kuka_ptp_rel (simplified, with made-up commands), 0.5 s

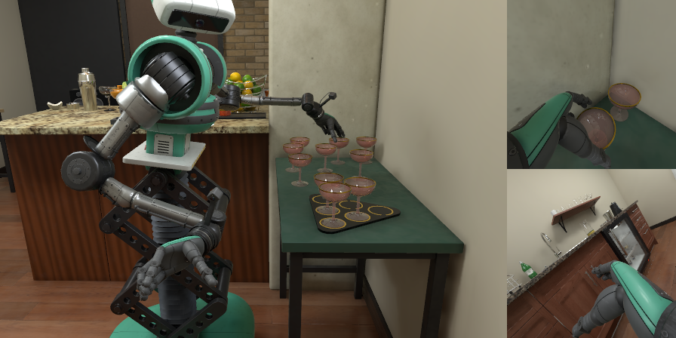R joints -41 8 15 120 113 98 2, 119 -543 77, 31 -93 -20, -92 -34 17, 96, tips 15 -12 123, 21 106 124, 4 106 125, -13 107 122, -28 104 102. L joints 30 64 -24 85 34 -53 93, 598 521 115, 46 -22 -86, -42 -91 1, 96, tips 15 12 123, 23 -105 124, 6 -107 125, -10 -41 66, -22 -39 60. Torso joints 239. Base. Camera 271 -1140 465, -3 96 -28, 100 3 -1

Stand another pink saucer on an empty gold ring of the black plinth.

R: PTP_REL {A1 0.04, A2 0.01, A3 -0.03, A4 0.00, A5 -0.04, A6 0.04, A7 -0.05}
L: PTP_REL {A1 -0.33, A2 -0.76, A3 -0.25, A4 -0.82, A5 -0.80, A6 0.85, A7 0.19}
L: GRIP(69.4)
L: SET_thumb({thumb_x 0.3, thumb_y -16.6, thumb_z 1.5})
L: SET_index({index_x 0.5, index_y 12.4, index_z 1.2})
L: SET_middle({middle_x 0.0, middle_y 8.8, middle_z 0.9})
L: SET_ring({ring_x 0.1, ring_y 0.1, ring_z -1.4})
L: SET_little({little_x 0.5, little_y -0.5, little_z -1.6})
